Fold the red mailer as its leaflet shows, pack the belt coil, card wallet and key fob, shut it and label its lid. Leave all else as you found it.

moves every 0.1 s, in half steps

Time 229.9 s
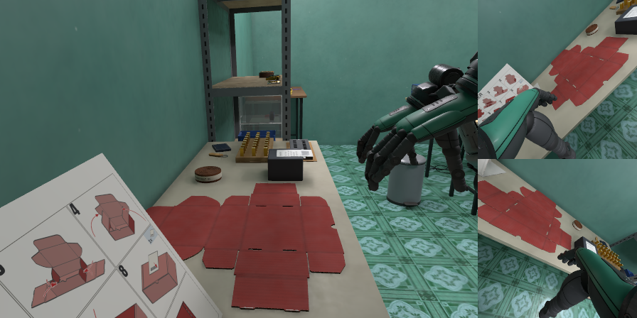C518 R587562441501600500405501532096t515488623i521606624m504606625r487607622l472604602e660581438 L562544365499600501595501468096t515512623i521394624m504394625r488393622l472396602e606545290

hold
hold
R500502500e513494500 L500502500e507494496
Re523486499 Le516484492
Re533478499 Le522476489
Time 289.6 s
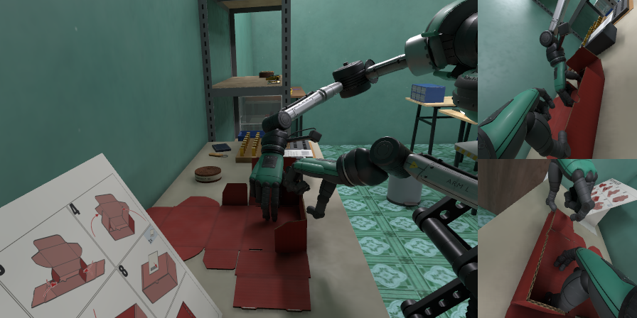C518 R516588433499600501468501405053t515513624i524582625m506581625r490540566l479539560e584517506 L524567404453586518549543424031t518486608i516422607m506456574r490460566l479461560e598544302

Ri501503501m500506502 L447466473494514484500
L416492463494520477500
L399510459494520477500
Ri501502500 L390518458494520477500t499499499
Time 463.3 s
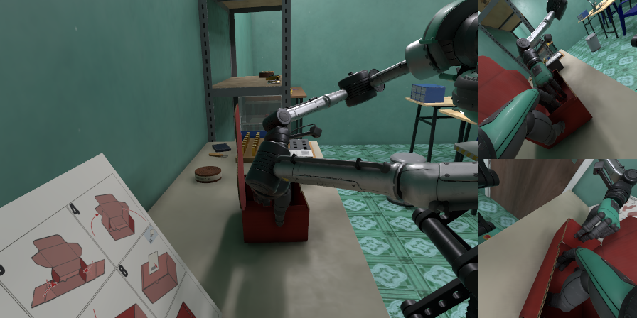C518 R522588439499600502488502401050t515514624i524579625m506580625r490540567l479540559e590525508 L515577404503597525489525404009t516464623i525440624m507441623r490457557l478458551e566523312

Ri500498500 L499502506481500502500
Li502518492r500500499
hold
L497502500
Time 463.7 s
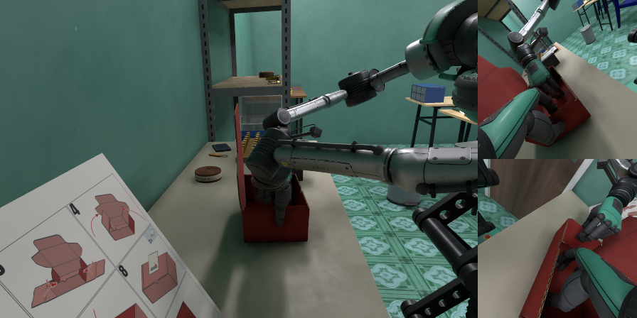C518 R522588439499600502488502401050t515514624i524579625m507580625r490540567l479540559e589525508 L516577404502599515489515402008t515465623i519442623m507442622r490457556l478459551e564521313

hold
Rm500498501
L498502501497500500500
L500502503486500501500e485482510
L499502506474500503500
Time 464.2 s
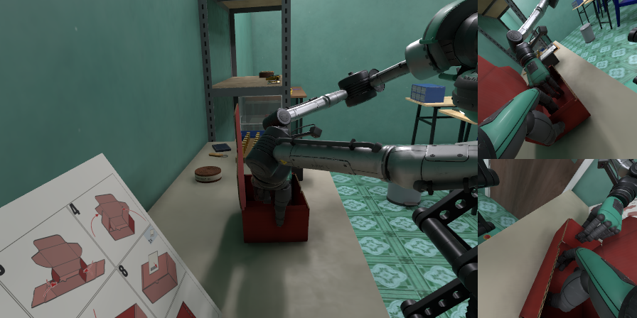C518 R522588438499600502488502401050t515514624i524579625m507580625r490540567l479540559e589525508 L516577404501599510489510401008t515464623i519442623m507442622r490457556l478459551e563519313

L499502508468500503500
Ri499499500 L498502507468500503500t503465481m498513493
Ri499499501 L498502504478500502500
hold
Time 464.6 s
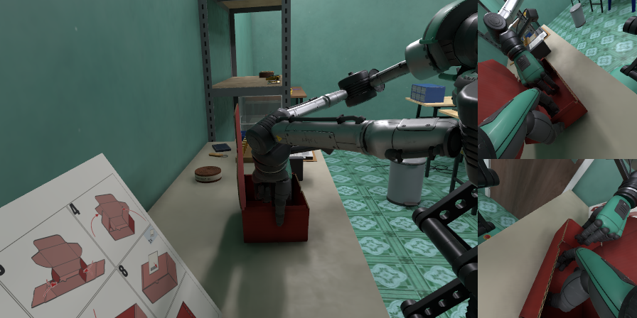C518 R522588439499600502488502401050t515514624i523579625m506580625r490540567l479540559e589525508 L516578404499600491489491401006t515464623i519443622m505443621r490457556l478459551e558515319

Ri500499501m500498501
Lm501511495
hold
hold
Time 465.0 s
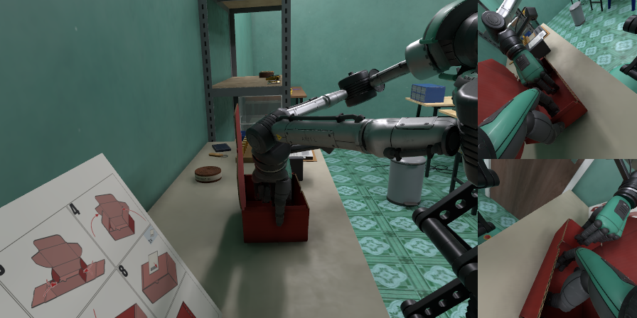C518 R522588439499600502488502401050t515514624i523579626m506579626r490540567l479540559e590525508 L516578404499599490489490401006t515464623i519443622m506443622r490457556l478459551e558515319

L498504504488500502500
Ri500500499 L499506506477500503500
Rm500499500 L498506507471502503500
L498508507471502503500t502465480i502515494
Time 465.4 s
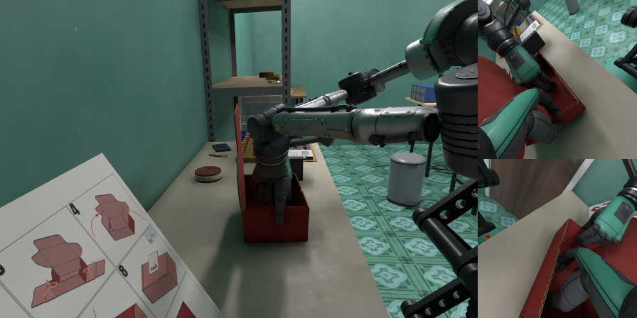C518 R522588439499600502488502401050t515514624i523579625m506579625r490540567l479540559e589525508 L516578404497597475489475404005t515464623i519445622m506444621r490457556l478459551e555513323

Ri501500500 L498506504481500502500
L497506503t502464480i500512495
Li497510496
Ri501500501
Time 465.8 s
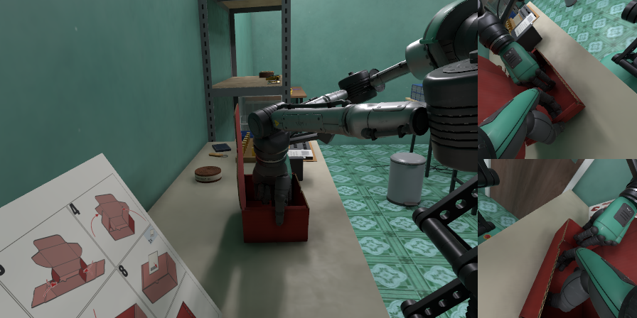C518 R522588439499600502488502401050t515514624i524579625m507579625r490540567l479540559e589525508 L515578404496596471490470405005t515464623i522444622m506444621r490457556l478459551e554512326

hold
Ri501501501 Li499511495
Lt500467482i499510496m499509496
Rm499499500 L500510503499500498500t499471485i499508497m499507497
L500514503503502497500t499473487i499506498m499505498
L498518501510502497500t499475489i499504499m500503500
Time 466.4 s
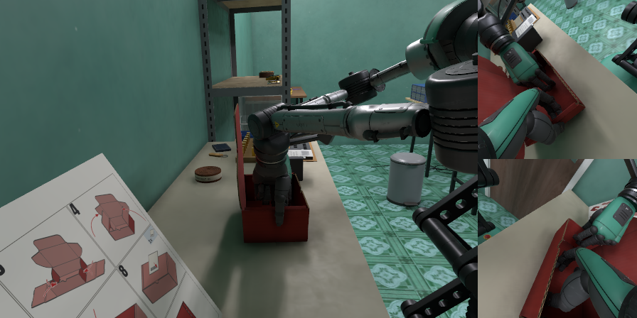C518 R522588439499600502488502401050t515514624i524579626m506579625r490540567l479540559e589525508 L516578404496596472489472405005t515465623i523445622m506445621r490457556l478459551e554512325

L499522498517500496500t498476490m500502500
Ri501500500 L500524497525500495500t503476490i499505499m500503499e518518472
L500522497530502496500t504478491i499506498
L499520496533502496500t505479491
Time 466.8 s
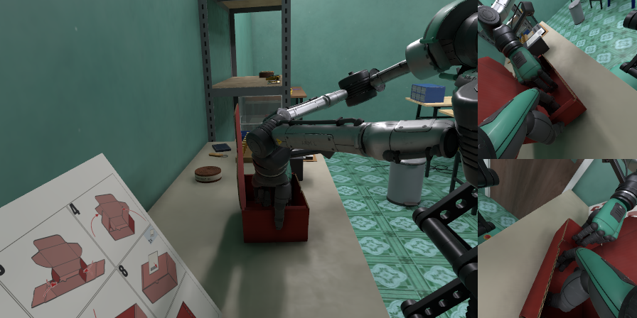C518 R522588439499600502488502401050t515514624i524579625m506579625r490540567l479540559e589525508 L515580404499600492489492401004t515464622i523444623m506445621r490457556l478459551e558515319

L500520497533500496500
L500520497532500495500i499505498
Rm501500500 L501524494529500494500m500502499
L499526493528500493500
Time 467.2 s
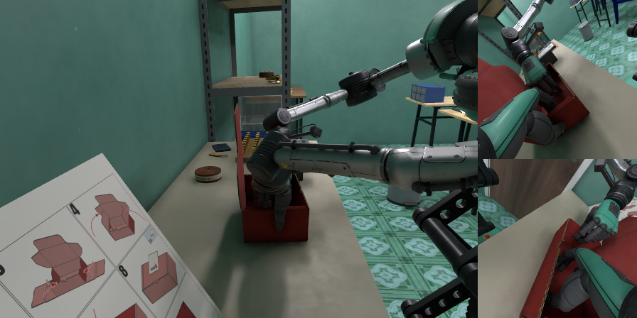C518 R522588439499600502488502401051t515514624i524580625m506579625r490540567l479540559e590525508 L515580404500599514487514402006t515466623i522444623m506445621r490456556l478458551e563520314

L499530493528498493500
L501532494519498492500t502478491
hold
Rm500501501 Lr500501499
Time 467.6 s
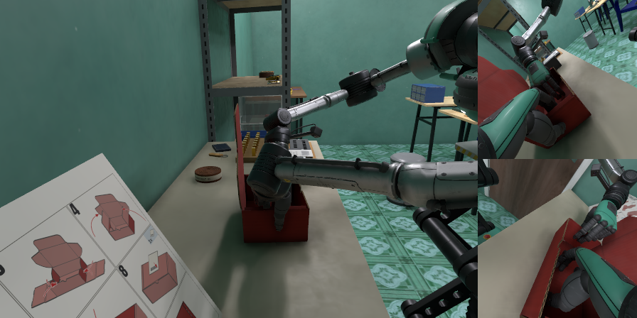C518 R522588439499600502488502401051t515514624i524580625m507579625r490540567l479540559e590525508 L515579404500597523487523404007t516466623i522444623m506445621r490455557l478459551e566524313

Ri501498501
hold
Ri501498500
Lt502480493i500504499m500501500
L502534496t501484495i500502500m500499501
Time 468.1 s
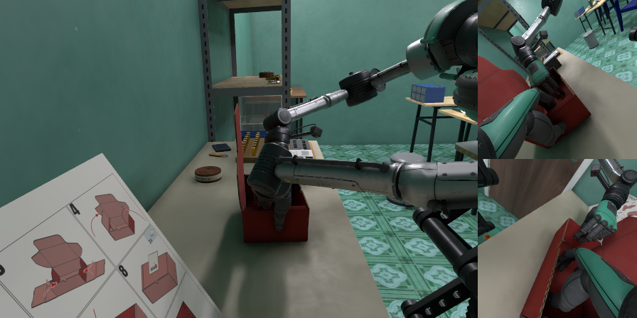C518 R522588439499600502488502401050t515514624i524580625m506579625r490540567l479540559e590525508 L515579404500597523487523404007t516466623i522444623m506445621r490455558l478459551e566524312

Lt501486496i500501500m500498501
Ri500498500m500502500 L502536496t501488497i500500499m500498501
L502538496t501489497i500499500m500498501
L502540496t501490497
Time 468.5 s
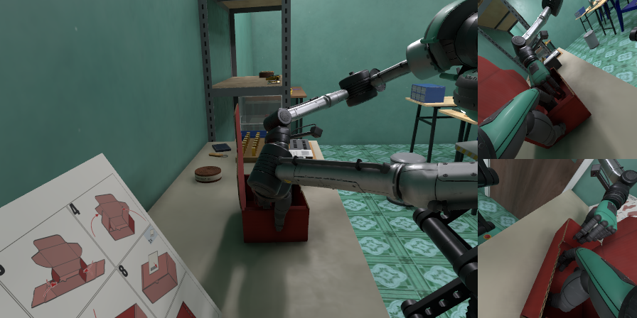C518 R522588439499600502488502401050t515514624i524580625m506579625r490540567l479540559e590525508 L515579404500597524487523404010t516467623i523442623m506442623r490455557l478459551e566524312

Rm500502501 L502542496m500499500
Lt500490498m500499500
Lt500490498i500501500
Ri501497501 L501542494501498492500t500490498
